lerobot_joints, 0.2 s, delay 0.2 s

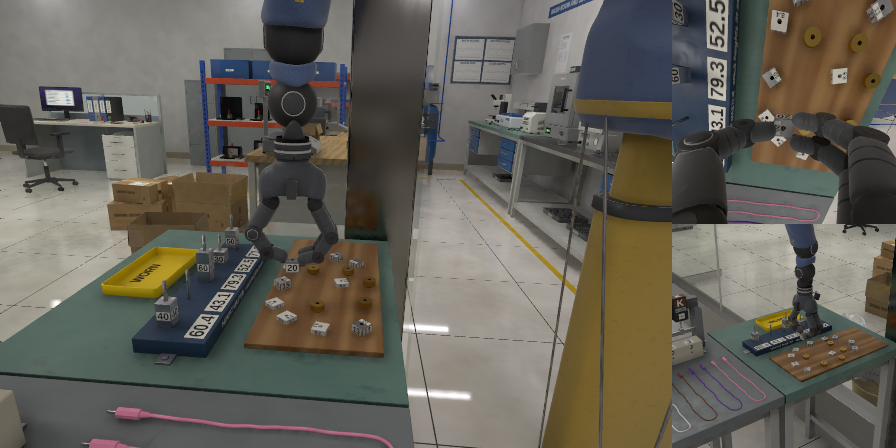R joints -30 114 -89 112 29 1 5, -41 -823 90, 0 0 -100, 7 100 0, 16, tips 0 -21 159, 15 18 160, -15 18 160. Torso joints 902. Base. Camera 629 -837 373, -94 12 -31, 12 99 3
{"j1.pos": -29.8, "j2.pos": 113.6, "j3.pos": -89.4, "j4.pos": 111.9, "j5.pos": 29.1, "j6.pos": 1.1, "j7.pos": 5.1, "grip.pos": 11, "thumb_x.pos": 0.0, "thumb_y.pos": -20.8, "thumb_z.pos": 158.8, "index_x.pos": 15.2, "index_y.pos": 18.2, "index_z.pos": 160.3, "middle_x.pos": -15.2, "middle_y.pos": 18.2, "middle_z.pos": 160.2, "t1.pos": 902.5, "forward.pos": 0.0, "left.pos": 0.0, "turn_left.pos": 0.0}

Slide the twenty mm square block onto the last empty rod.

{"j1.pos": -29.0, "j2.pos": 113.1, "j3.pos": -90.5, "j4.pos": 98.3, "j5.pos": 30.3, "j6.pos": 12.2, "j7.pos": 14.2, "grip.pos": 1, "thumb_x.pos": 0.0, "thumb_y.pos": -8.7, "thumb_z.pos": 152.4, "index_x.pos": 15.2, "index_y.pos": 8.0, "index_z.pos": 155.4, "middle_x.pos": -15.2, "middle_y.pos": 8.0, "middle_z.pos": 155.3, "t1.pos": 902.1, "forward.pos": 0.1, "left.pos": 0.1, "turn_left.pos": 0.0}
